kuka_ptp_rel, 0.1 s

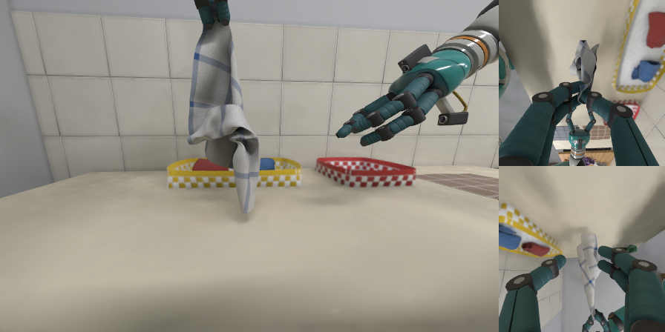R joints 57 97 -23 118 136 -54 -144, 450 -189 933, 10 78 -62, -99 13 1, 46, tips 0 -32 146, 12 31 147, -12 31 147. L joints 147 58 -78 96 -56 91 71, 449 28 1086, 2 -20 -98, 100 -5 3, 0, tips 0 4 146, 12 -4 146, -12 -5 147. Torso joints 358. Base. Head -3 12. Camera 185 -5 933, 98 -5 -21, -5 -100 0

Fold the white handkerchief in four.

R: GRIP(46.3)
L: PTP_REL {A1 -0.41, A2 -0.25, A3 0.74, A4 -0.32, A5 -0.35, A6 0.63, A7 -3.67}
